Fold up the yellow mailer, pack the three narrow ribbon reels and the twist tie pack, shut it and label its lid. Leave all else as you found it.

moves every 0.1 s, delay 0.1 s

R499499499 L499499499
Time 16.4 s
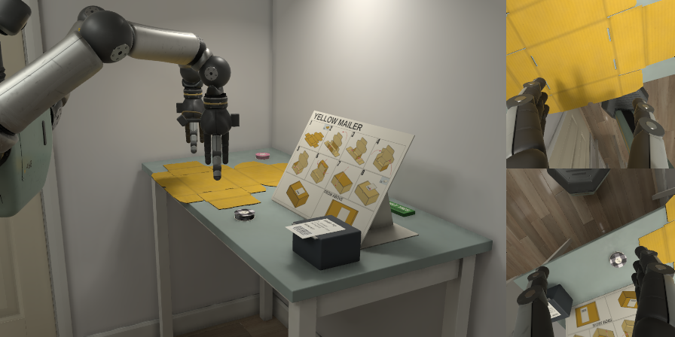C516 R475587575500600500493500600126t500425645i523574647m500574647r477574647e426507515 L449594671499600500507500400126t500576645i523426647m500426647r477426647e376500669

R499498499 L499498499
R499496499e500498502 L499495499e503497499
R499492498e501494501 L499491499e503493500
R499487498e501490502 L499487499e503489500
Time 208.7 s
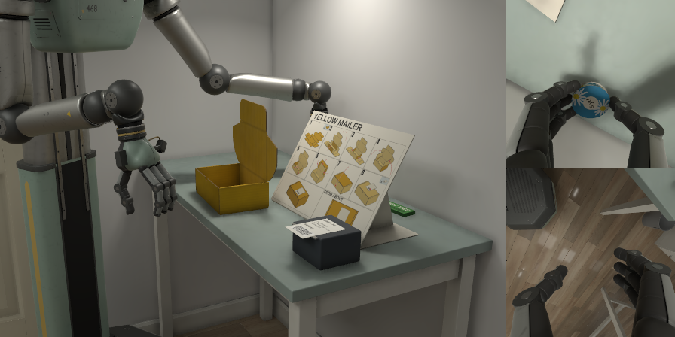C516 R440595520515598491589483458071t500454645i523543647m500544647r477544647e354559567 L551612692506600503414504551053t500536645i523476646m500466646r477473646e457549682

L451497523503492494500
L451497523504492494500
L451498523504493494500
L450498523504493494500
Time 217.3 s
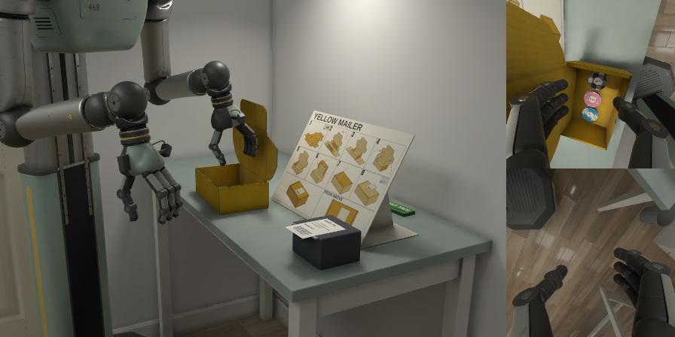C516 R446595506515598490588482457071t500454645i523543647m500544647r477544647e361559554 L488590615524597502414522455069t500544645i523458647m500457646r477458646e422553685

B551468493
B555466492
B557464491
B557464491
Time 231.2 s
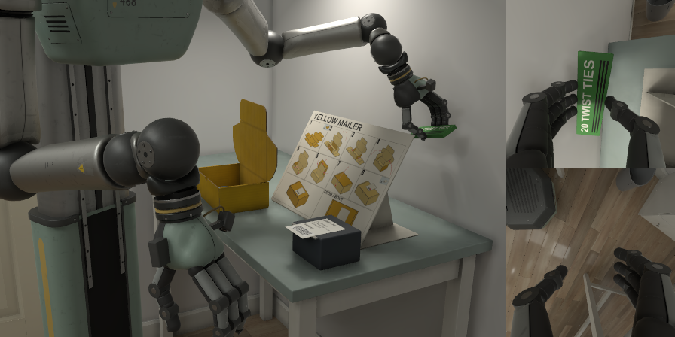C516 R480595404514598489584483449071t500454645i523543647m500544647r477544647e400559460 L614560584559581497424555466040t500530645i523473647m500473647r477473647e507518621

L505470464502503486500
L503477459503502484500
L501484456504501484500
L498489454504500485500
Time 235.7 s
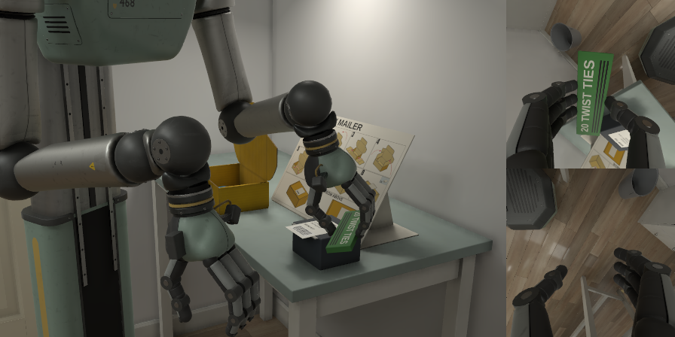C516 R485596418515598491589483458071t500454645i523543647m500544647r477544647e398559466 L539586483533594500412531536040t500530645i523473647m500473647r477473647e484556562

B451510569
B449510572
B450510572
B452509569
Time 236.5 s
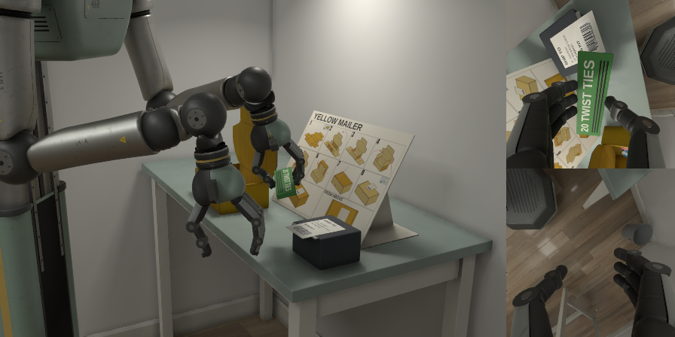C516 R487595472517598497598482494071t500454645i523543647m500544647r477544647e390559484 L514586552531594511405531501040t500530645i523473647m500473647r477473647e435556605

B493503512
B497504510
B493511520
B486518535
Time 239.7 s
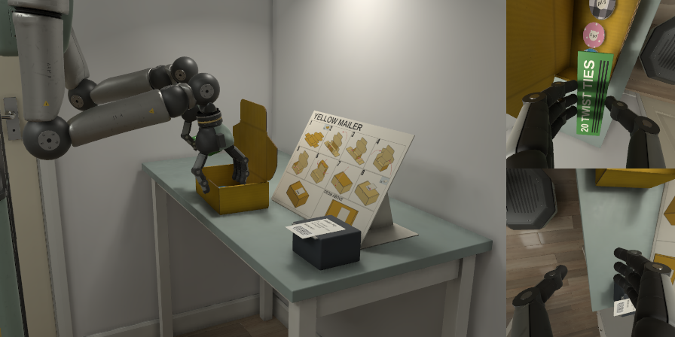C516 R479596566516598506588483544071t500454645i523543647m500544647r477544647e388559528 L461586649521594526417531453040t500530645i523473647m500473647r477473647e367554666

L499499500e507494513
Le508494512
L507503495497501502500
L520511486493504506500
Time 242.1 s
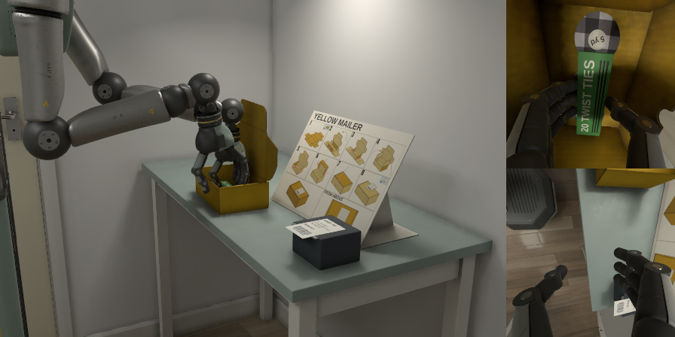C516 R478596566516598506588483544071t500454645i523543647m500544647r477544647e388559528 L482620641498600503407500463040t500531645i523473647m500473647r477473647e393547640

hold
L498499500i500499500m500499500r500499500
Lt500500499i500499500m500499500r500499500
Lt500503500i500497500m500497500r500497500
Lt500507500i500491500m500493500r500493500
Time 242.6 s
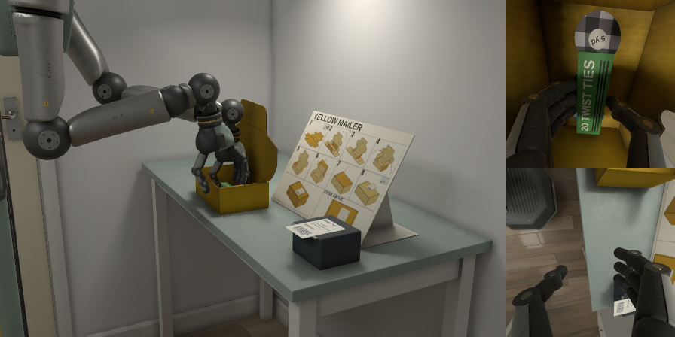C516 R479596566516598506588483544071t500454645i523543647m500544647r477544647e388559528 L482620641499600503407500463044t500533645i523471647m500471647r477471647e393547640

Li500492500
Lt500503500i500495500
hold
hold
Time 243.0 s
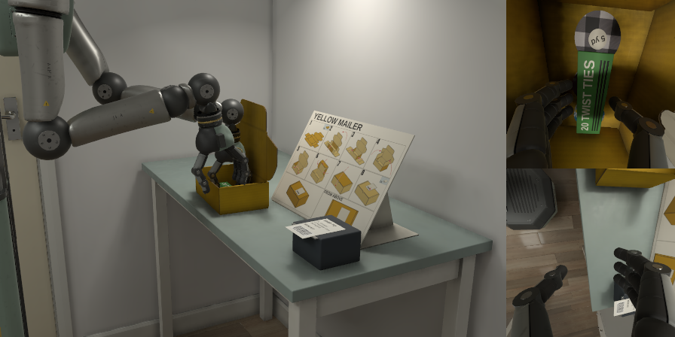C516 R479596566516598506588483544071t500454645i523543647m500544647r477544647e388559528 L482620641499600503407500462055t500538645i523464647m500465647r477464647e393547640

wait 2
L498480502501500499500t500502500i500498500m500497500r500497500
L496461505502500498500
L495454506503501498500m500498500r500498500
L494458507503502499500
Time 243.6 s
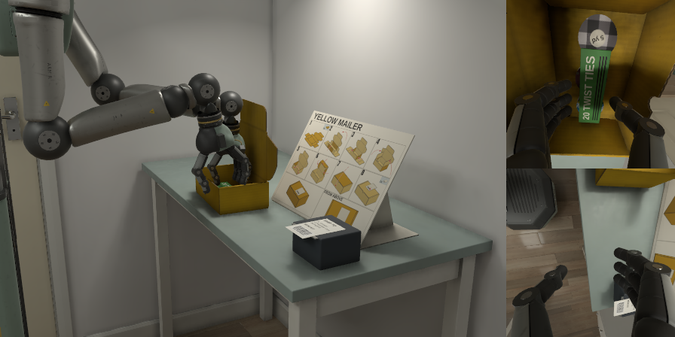C516 R479596566516598506588483544071t500454645i523543647m500544647r477544647e388559528 L481609643501600506407503463059t500539645i523463647m500462647r477462647e389549644

L493467510503505499500
L492479514503510499500
L491489516502514499500
L490493518502516499500
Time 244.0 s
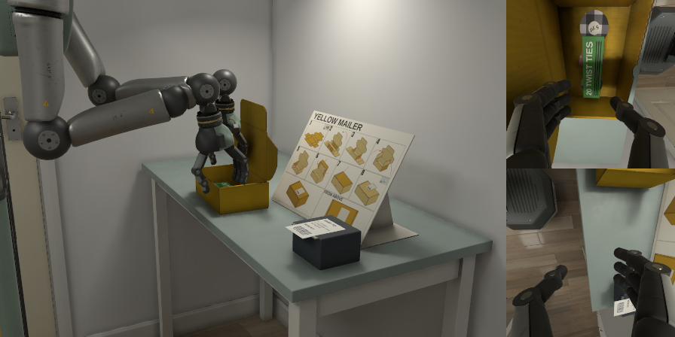C516 R479596566516598506588483544071t500454645i523543647m500544647r477544647e388559528 L478598647503599510405506471059t500539645i523462647m500462647r477462647e386550648

L489495519502516499500
L490495520502517499500
L490496520502517499500
L491496518502516499500
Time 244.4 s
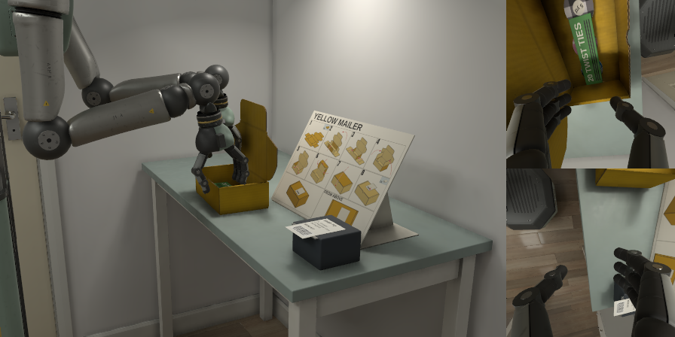C516 R479595566516598506588483544071t500454645i523543647m500544647r477544647e388559528 L474595655508599512400508495059t500539645i523462647m500462647r477462647e380552652

L494497511502510500500
L497498504
hold
hold
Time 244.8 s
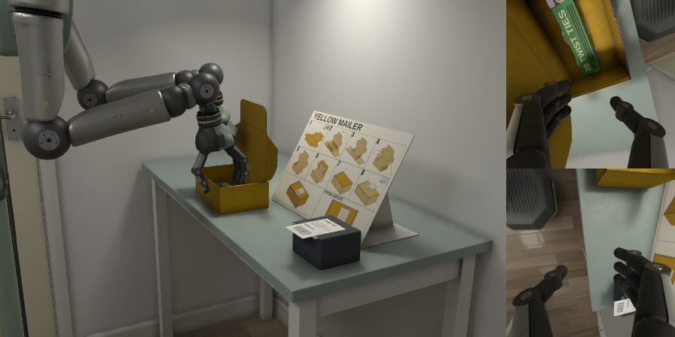C516 R478595566516598506588483544071t500454645i523543647m500544647r477544647e388559528 L472594660510599513401508511059t500539645i523462647m500462647r477462647e377553653

hold
R499499501500498500500
R502499502499495499500
R505498505499490498500
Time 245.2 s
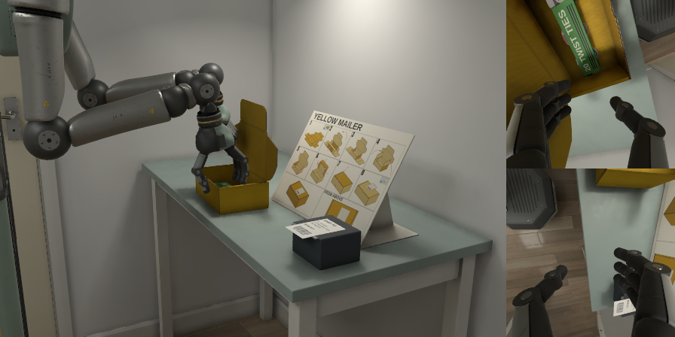C516 R479596566516598506587483546071t500454645i523543647m500544647r477544647e388559529 L472594660510599513401508511059t500539645i523462647m500462647r477462647e377553653

R508498507498485498500e510501504
R511498510497480497500e514501503
R514497512497476496500e516500504
R516496513496472496500e517500507
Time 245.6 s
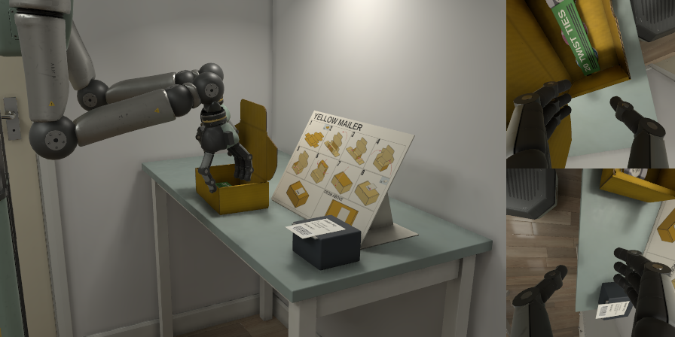C516 R482595569518598507576482563071t500454645i523543647m500544647r477544647e391559530 L472594660510599513401508511059t500539645i523462647m500462647r477462647e377554653

R516495514495471495500e517499508
R517494514495470495500e518499508
R517494514495469495500e518499508
R516495513494470494500e517498508
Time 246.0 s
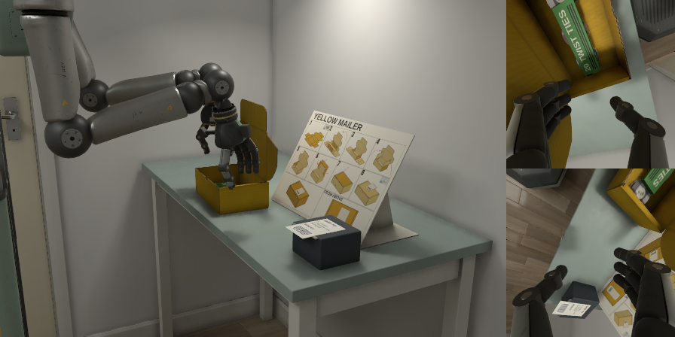C516 R490593575521597509540483590071t500454645i523543647m500544647r477544647e399559533 L472594660510599513401508511059t500539645i523462647m500462647r477462647e377553653

R515494512494472494500e515498507
R514494511494475495500e515498507
R511495509495479496500e513498506
R508495507497483497500e511498505
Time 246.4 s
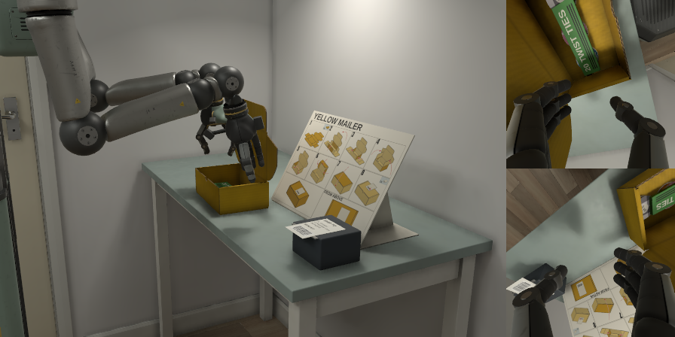C516 R497591580524597510499491600071t500454645i523543647m500544647r477544647e405558535 L472594660510599513401508511059t500539645i523462647m500462647r477462647e377554653

R506496505498488497500e508498504
R503498503498493498500e505499502
hold
hold
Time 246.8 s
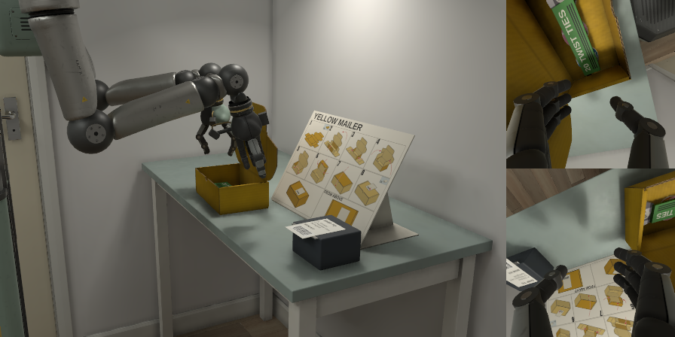C516 R501590583526596510479495598071t500454645i523543647m500544647r477544647e408557536 L472594660510599513401508511059t500539645i523462647m500462647r477462647e377554653

hold
hold
L499499501500502500500
L498498504499504500500
L497497506499507499500
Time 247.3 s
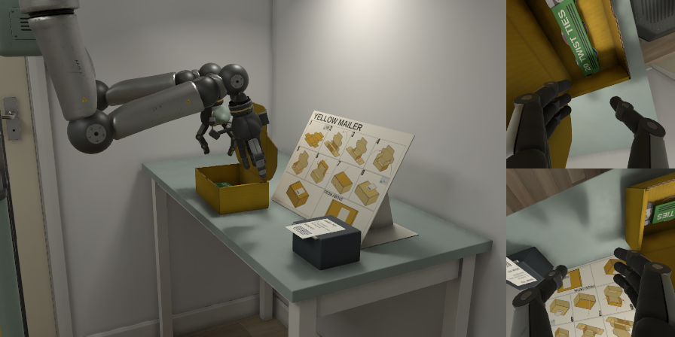C516 R501590583526596510479495598071t500454645i523543647m500544647r477544647e408557536 L472594660510599513401508513059t500539645i523462647m500462647r477462647e377554653

L496497509499510499500
L495497511500512499500e496501501
L494496514500514499500e495501503
L493496517500516499500e494501501
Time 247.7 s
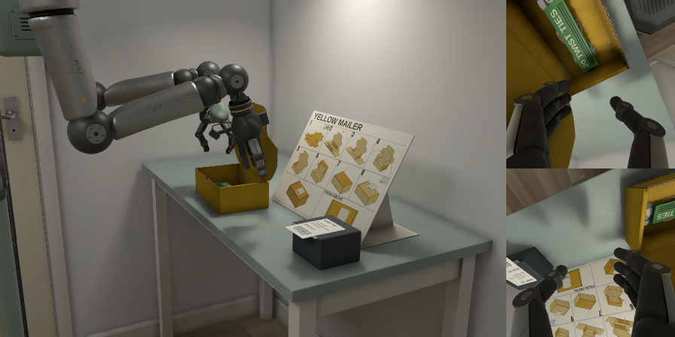C516 R501590583526596510479495598071t500454645i523543647m500544647r477544647e408557536 L471593664512599511404509525059t500539645i523462647m500462647r477462647e375554652

L492495518501517498500e493502500
L491495519502518498500e492502500
L490495521502518498500e492502501
L488495522503518498500e492502501
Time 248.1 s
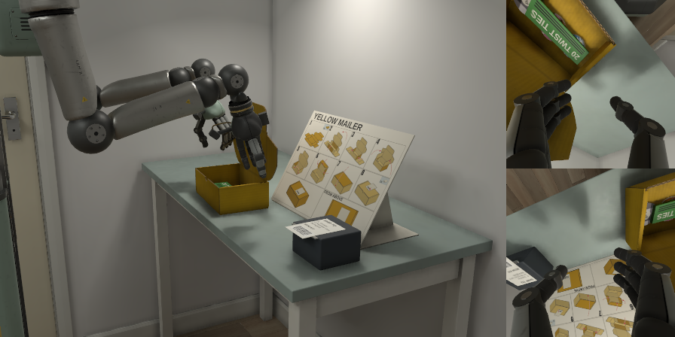C516 R501590583526596510479495598071t500454645i523543647m500544647r477544647e408557536 L468591673518598508415511552059t500539645i523462647m500462647r477462647e370556652

L488495521504518498500e492502501
L488495521504517498500e493501501
L488495519504516499500e494501501
L488495517504515499500e494501501
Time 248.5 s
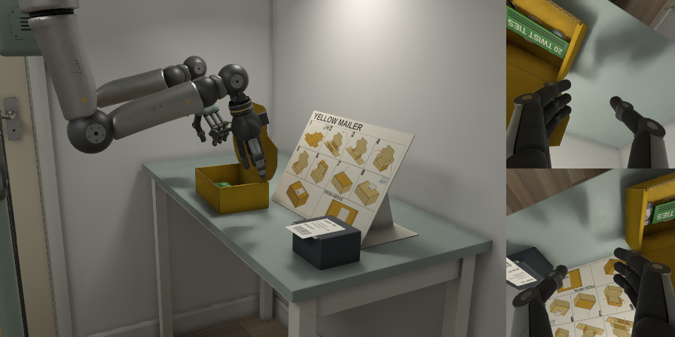C516 R501590583526596510479495598071t500454645i523543647m500544647r477544647e408557536 L463589682522597508431510572059t500539645i523462647m500462647r477462647e366556652

L489496515504512499500e495501501
L491497512503509499500e496501501
L493497509503507500500
L496498505502505500500
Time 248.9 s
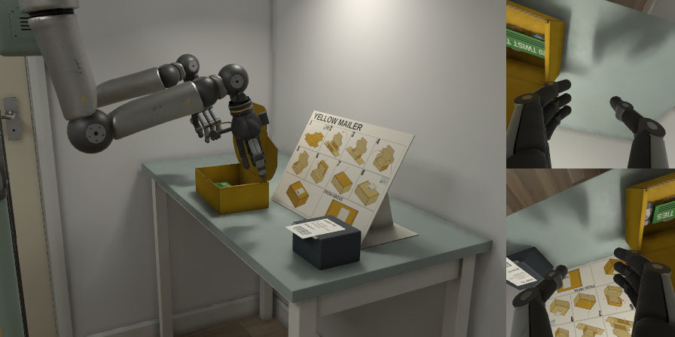C516 R501590583526596510479495598071t500454645i523543647m500544647r477544647e408557536 L460588689525596510445506583059t500539645i523462647m500462647r477462647e364557652

hold
L499499500
hold
hold
R500499500500499500500 L500499499501501500500
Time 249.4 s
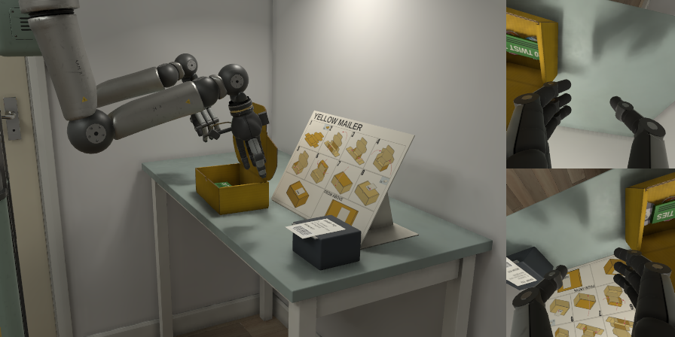C516 R501590583526596510479495598071t500454645i523543647m500544647r477544647e408557536 L459587690525596510447505585059t500539645i523462647m500462647r477462647e364557652

R504497503498493499500 L505497500502508500500
R508495507496485498500 L511496501504515501500t500501500m500499500r500499500
R510495509495482497500t500501500m500499500r500499500 L514495501505518501500
R510495510495482497500i500499500 L514495501505519501500i500499500
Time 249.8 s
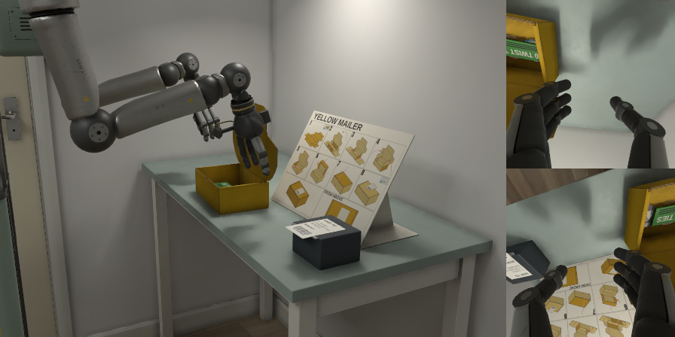C516 R503589585526596510465499594071t500455645i523543647m500544647r477544647e411556539 L462586690526596511460501592060t500540645i523462647m500462647r477462647e367556652

R510494509495482497500t500504500i500498500m500498500r500498500 L513494500505518501500t500501500m500499500
R509494509495482497500t500501500i500499500m500499500r500499500 L513494500505518501500t500501500i500498500m500499500r500499500
R509494509496481497500t500504500i500498500m500498500r500498500 L513494501505518501500
R509495509496481497500t500500499i500500499m500500499r500499500 L513495501505518501500t500501500m500499500r500498500
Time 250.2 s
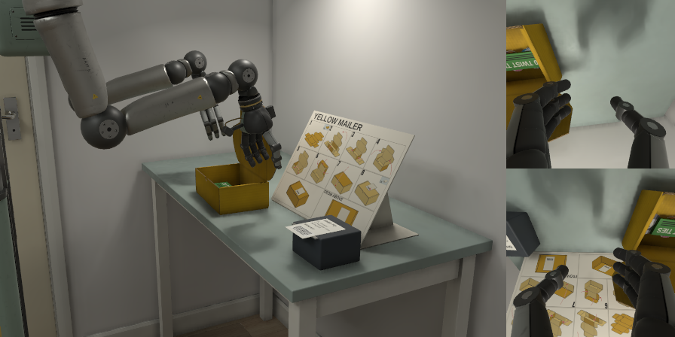C516 R508587588527596510444507583068t500456645i523542647m500543647r477542647e415555541 L468585690527596511483493598061t500540645i523461647m500461647r477462647e371555653

R510494508495482497500t500500499m500499500 L513495501505518501500t500501500m500499500r500499500
R510494509495482497500t500499500i500499500 L514494501505519501500t500502500i500499500m500498500r500499500
R510494509495482497500 L514494500505519501500r500499500
R510495509495482497500t500500501r500499500 L513495500505518501500i500499500
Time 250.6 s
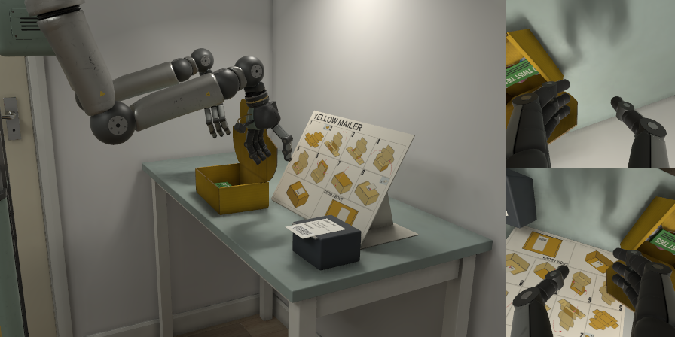C516 R512585592528595511424515563067t500457644i523542646m500542646r477542647e419554544 L474583691528595511511485598063t500541645i523460647m500461647r477460647e376554653

R510494508496482497500 L512495501505518501500r500499500
R508495508496483498500t500501500 L512495501505517501500r500499500
R505496505497490498500 L507496500503510501500
R501498501499497499500 L502498499501503500500
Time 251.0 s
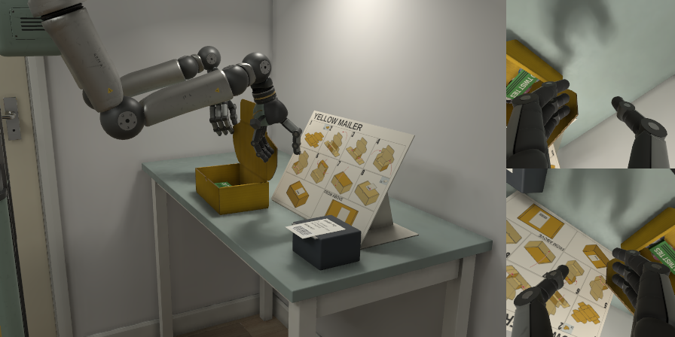C516 R517583596528595512411522539067t500457645i523541647m500541647r477541647e424551547 L480581691529595512537478590065t500542645i523460647m500460647r477460647e381552654

hold
hold
L498499500500500500500
hold
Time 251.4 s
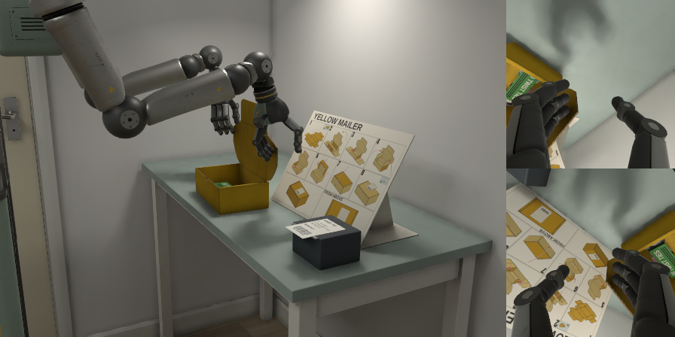C516 R517583597529595511410523536066t500457645i523541647m500541647r477541647e425551547 L481580691529595512540477589065t500542645i523460647m500459647r477459647e382552654

R497500502500499500500t500502500i500498500m500497500r500497500 L500500497500502500500t500499500i500501500m500501500r500501500
R493501508499496499500t500506500i500497500 L502501490501505500500t500494500i500503500m500503500r500503500
R490501512498493498500t500501500i500499500m500499500r500499500 L503501486503507500500t500499500i500501500m500501500r500501500
R489501512498493498500t500503500i500496500m500497500r500497500 L504501485503508500500t500497500i500504500m500504500r500504500
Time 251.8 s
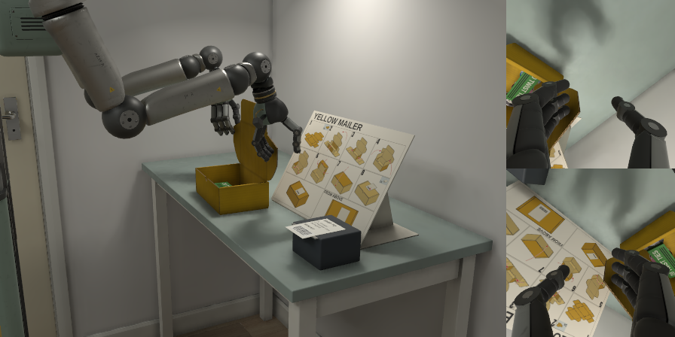C516 R516583598529595512409523534063t500459645i523540647m500540647r477539647e424551547 L481581690529595511543477587063t500541645i523460647m500460647r477460647e382552654

R489501512498493498500t500504500i500495500m500495500r500495500 L504501485502508500500t500494499i500504499
R490502513498493498500 L504501485502508500500t500499500i500501500m500501500r500501500
R490502513498493498500t500505500i500495500m500495500r500495500 L504501486503508500500t500496500i500503500m500503500r500503500
R489502513498493499500t500502500i500499500m500499500r500499500 L504502486503509500500t500496500i500505500m500505500r500505500
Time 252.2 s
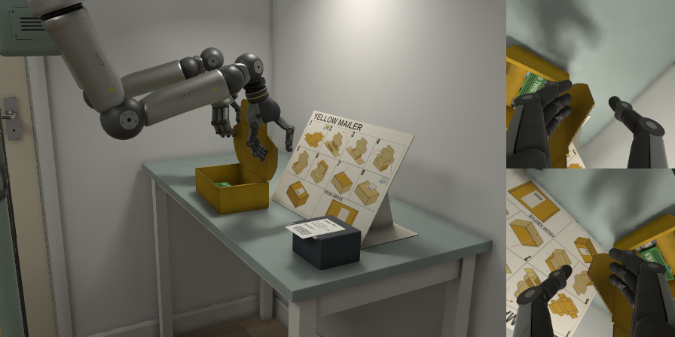C516 R512584604531595512407527523056t500463645i523535647m500536647r477536647e424552547 L483582683530595512553473580056t500537645i523464646m500463647r477463647e381552653

R490501510499495499500t500507499i500496499m500496499r500497499 L502501488502507500500t500495500
R494500504t500501500i500498500m500498500r500499500 L499500493t500495500i500505500m500505500r500505500
R496499499500499500500t500504500i500495500m500495500r500495500 L497499497t500495500i500505500m500505500r500505500
R497499498t500504500i500495500m500496500 Lt500495500i500505500m500505500r500505500
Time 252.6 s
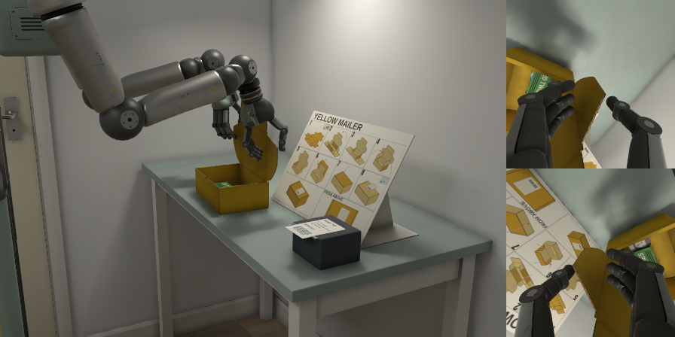C516 R509585608531594512406529516048t500467645i523532646m500532646r477533646e423552546 L484582679531594512560471574048t500533645i523468647m500468647r477467647e380552653

R497499499500500500500t500505500i500495500m500495500r500495500 L497499499t500495500i500505500m500506500r500505500
R497499499t500505500i500495500m500495500r500495500 L497499498t500495500i500505500m500506500r500506500
R497499499t500505500i500495500m500495500r500495500 L497499498t500495500i500505500m500506500r500506500
R497499499t500505500i500495500m500495500r500495500 L497499498t500495500i500505500m500505500r500506500
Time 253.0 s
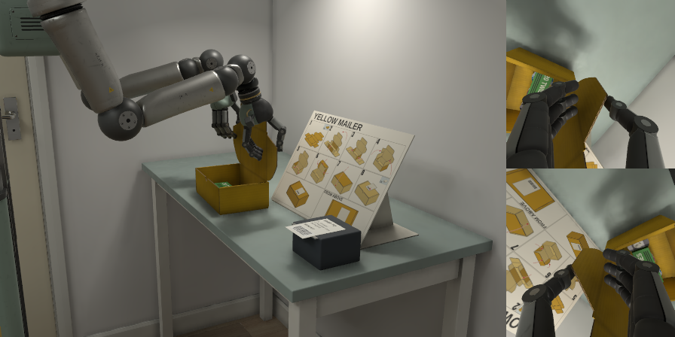C516 R508585608531594512406529516039t500471645i523527647m500527646r477528646e422552546 L484582678531594512560471574036t500528645i523474647m500474647r477473647e380553652

R496499499t500505500i500495500m500495500r500495500 L496499499t500495500i500505500m500506500r500506500
R496499499t500499500i500495500m500495500r500495500 L496499499t500495500i500505500r500505500
R497499499t500498500i500495500m500495500r500495500 L497499498t500495500i500505500m500506500r500506500
R496499499i500495500m500495500r500495500 L497499498t500495500i500504500
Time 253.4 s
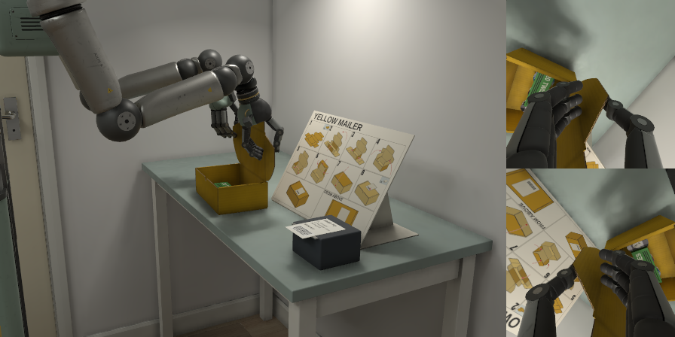C516 R507585608531594512406529516029t500475645i523521647m500522646r477522646e422553546 L483582678531594512560471574024t500522645i523480647m500480647r477480647e379553652

R496500499i500495500m500495500r500495500 L497499497t500495500i500505500m500505500r500505500
R496500499i500495500m500495500r500495500 L497499497t500497499i500501499m500502499r500502499
R496499499i500495500m500495500r500495500 L496499497t500493497i500503498m500503498r500504498
R495499500i500495500m500495500r500495500 L496500497t500490496i500504498m500504498r500505498
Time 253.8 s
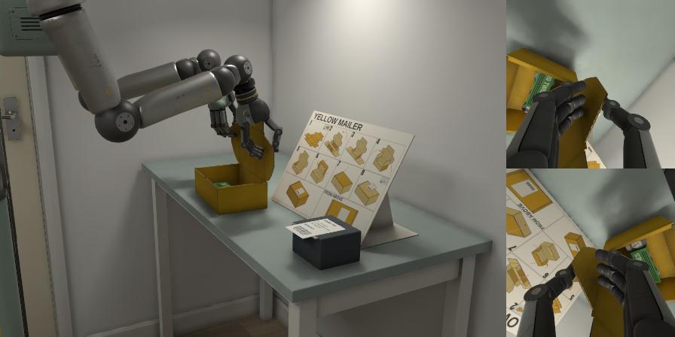C516 R506585608531594512406529516025t500472645i523514647m500515646r477515646e421553545 L482582677531594512560471574014t500518645i523485646m500486646r477485647e378554652

R495499500i500495500m500495500r500495500 L497499497r500505498
R495499499i500495500m500495500r500495500 L497499497t500491497i500504499m500505499r500507498
Ri500495500m500495500r500495500 L497499497t500491497i500504499m500505499r500509497
Ri500495500m500495500r500495500 Lt500491496i500504499m500505499r500510497
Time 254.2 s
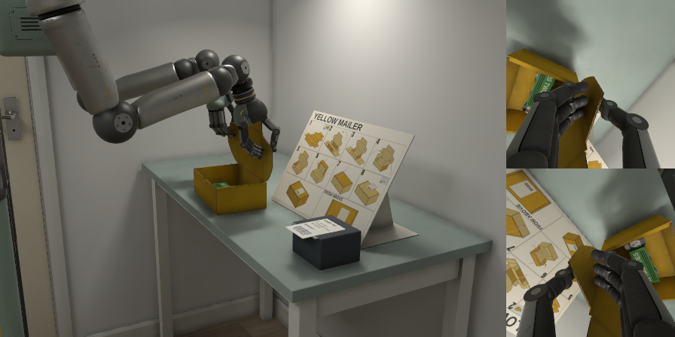C516 R504585608531594512406529516021t500472645i523509647m500510647r477510647e420553545 L481583676531594512560471574006t500513643i523488645m500489645r477485646e377554651

R497500500501504500500i500496500m500495500r500495500 L498499498499496500500t500490495i500504499m500504498r500511496
R495500501504511501500t500505499i500498499m500499499r500499499 L497500496497489499500t500489495i500504499m500504498r500512496
R493500501505516502500t500512497i500496498m500497498r500497498 L496500495495484498500t500487495i500505499m500506498r500514495
R492500502506518503500t500517495i500495497m500495497r500495497 L496500494495482497500m500506498
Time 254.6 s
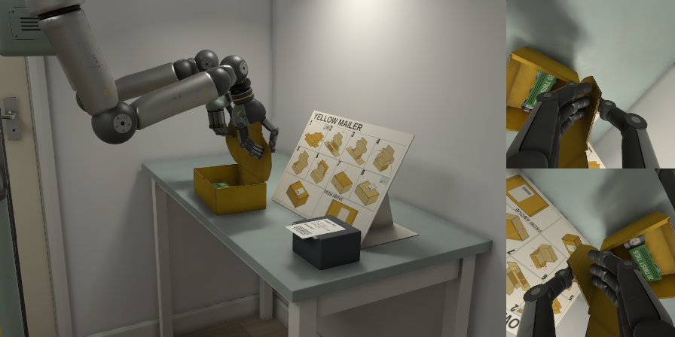C516 R503585608531594512408527527015t500473645i523504646m500505646r477507647e419554544 L480583675531594512552473581000t500510642i523493643m500492644r477487646e375554651

R492500502506517502500t500514496m500496498r500494497 L497499493495482497500m500507498r500514495
R492500503506518502500t500513496i500495498m500495498r500490496 L497499493494481498500t500488495i500503499m500509497r500514495
R493500504506518502500t500511496i500496498m500496498r500488495 L497500493494481498500i500504499r500512496
R494500504506518503500t500511496i500495498m500496498r500487494 L498500492495481497500t500487494m500509497
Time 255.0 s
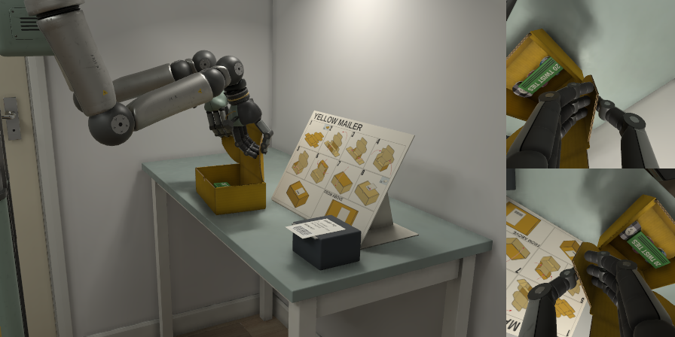C516 R500586609531594511416522549002t500481643i523500644m500501644r477507646e418554542 L478583672531594511531479593000t500509643i523495643m500493645r477490646e374555651

R494499504506518503500t500511496m500495498r500487494 L498500493495481497500t500486494i500504499
R494499505506519502500t500512496i500496499m500492498r500486494 L498500493495482498500
R495499505507519502500t500512496i500496499m500492497r500486494 L499499493494482498500i500504499m500510496r500512495
R495499504507519502500t500513495i500495498m500492496 L500499493494481497500
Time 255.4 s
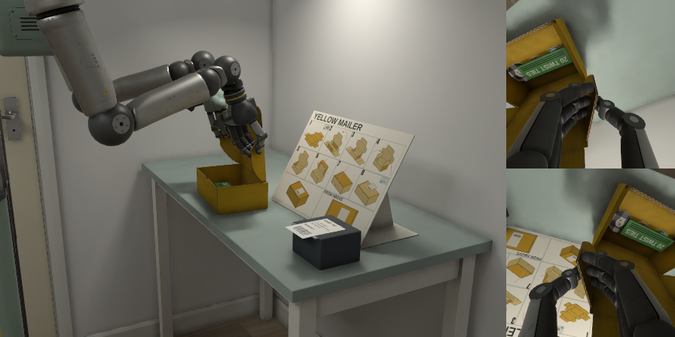C516 R498586611531594511431514572000t500483642i523497643m500500644r477504646e418554542 L478583669531594512504486599000t500509643i523496644m500493645r477490646e373555652

R495499504506516502500m500491496r500486494 L500499493495483497500i500505498m500511495r500513494
R497499503504513501500t500514495i500495498 L500499495496487498500
R497500503503510501500 L500499496497489498500
R498500502503509501500 L500500496498490499500
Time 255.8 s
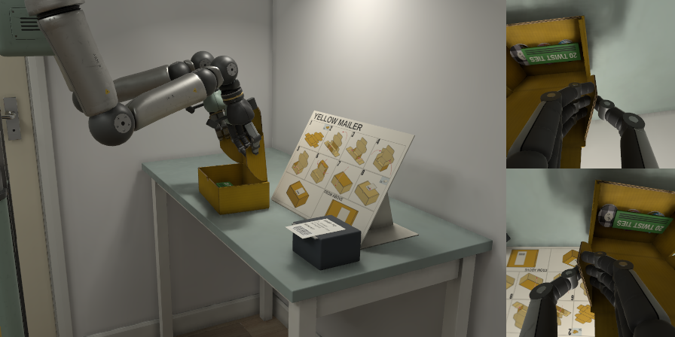C516 R496586613531594512450506587000t500483643i523496643m500499644r477503646e419554542 L478583667531594511480495598000t500509643i523497644m500493645r477490647e373555653

R497500502503510501500 L500499497498491499500
R497499503503510501500 L500499497497491498500
R498500503503509501500i500494497m500490495r500486493 L500499496497490498500
R498500502504509501500 L500499496497490499500
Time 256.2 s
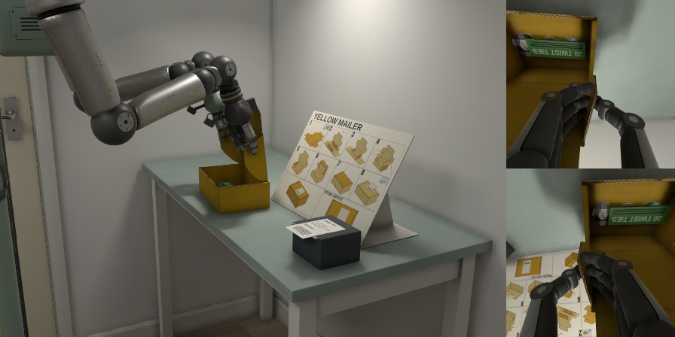C516 R496586614531594511463501593000t500483643i523495643m500499645r477503646e420554542 L479584665531594512467499594000t500509643i523497644m500494645r477490647e374555653

R498499503504509501500 L501499497497490499500e506497503
R498499503503510501500 L501499497497490498500
R499500503503510501500 L501499497498490498500
R499500502503510501500 L501499497498491498500t500487494i500505497m500512494r500514494
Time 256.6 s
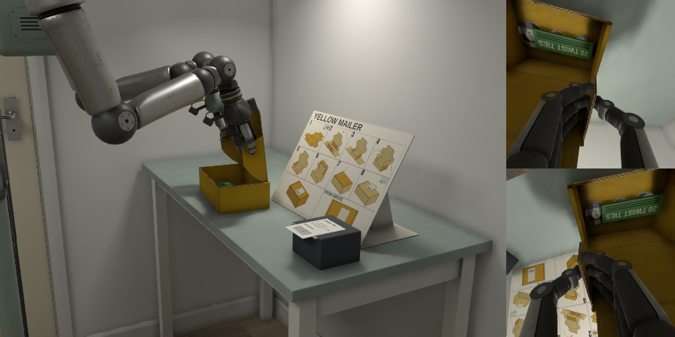C516 R495586616531594512476496597000t500483643i523495643m500499645r477503646e420553543 L479584664531594511453504588000t500509643i523497644m500494645r477490647e375554654

R498499502503507501500 L500499498498493499500
R499500500
hold
R499500499500501500500 L499498499
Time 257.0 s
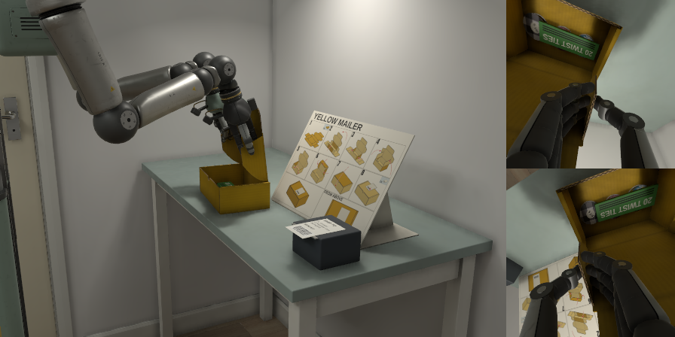C516 R495586617531594512486492599000t500483643i523495643m500499645r477503647e421553543 L480584663531594512445508583000t500509643i523497643m500494645r477490647e376554654

hold
hold
L499499500t500488495
R498500499501500499500t500514495i500493496m500489494 L498500500500499498500
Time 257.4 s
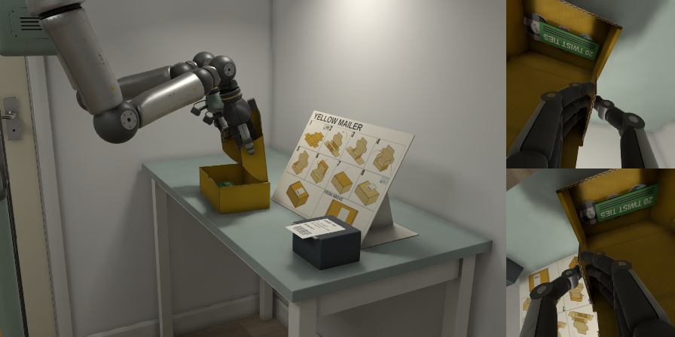C516 R495586617531594512486492599000t500483643i523495643m500499645r477503647e421553543 L480584663531594512445507583000t500509643i523497643m500494645r477490647e376554654

R493503496503500493500 L493503498503499493500
R487507494505501487500 L486506495506499487500
R484509493507501484500e499502457 L483508494507499484500
R484510493507500483500e505498457 L483510494507500483500e456508494
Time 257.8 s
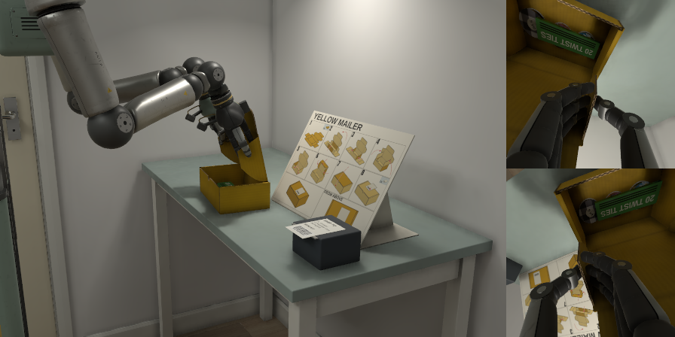C516 R491588615545588517485489598000t500483643i523494643m500499645r477503647e420554531 L476586662545588518446511584000t500509643i523497643m500494645r477490647e363557656

R484512494507500483500 L485511495507500483500t500488495i500505497m500513493e457506490
R486513495507500484500 L486512495506499484500e458503493
R487514495507500484500 L487513495506499484500e460500496
R487516494507501484500 L487514496507500483500e463498496
